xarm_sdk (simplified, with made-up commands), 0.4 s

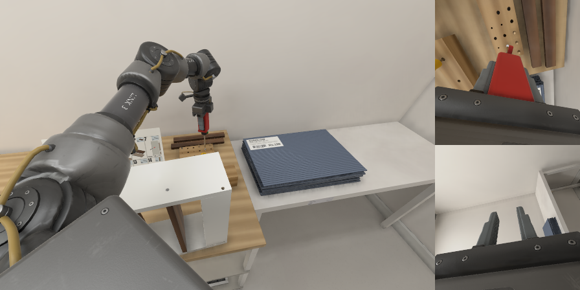R 249 -610 320, 99 -15 0, 0 0 -100, 32. L 625 529 198, 1 -1 -100, 95 32 0, 42. Base. Head 38 42. Camera 116 51 695, 59 46 -67, 61 -79 0
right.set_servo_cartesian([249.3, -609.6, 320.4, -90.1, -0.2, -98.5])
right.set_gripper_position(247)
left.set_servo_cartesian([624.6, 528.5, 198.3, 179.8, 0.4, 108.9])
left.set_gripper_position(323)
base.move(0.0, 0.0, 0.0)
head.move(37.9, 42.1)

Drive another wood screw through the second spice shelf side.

right.set_servo_cartesian([249.0, -609.9, 320.3, -90.1, -0.2, -98.6])
left.set_servo_cartesian([624.3, 529.6, 186.5, 179.6, 0.9, 108.9])
left.set_gripper_position(248)
